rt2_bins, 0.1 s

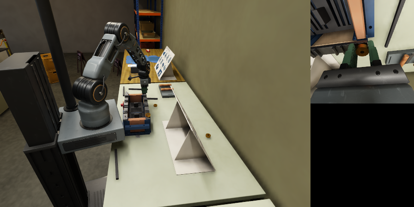R 410 322 140, 1 0 -100, 19 98 0, 29. Base. Camera 97 -736 682, 31 80 -51, 94 -35 2

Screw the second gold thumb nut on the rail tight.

0 128 128 128 128 128 88 255 128 128 128
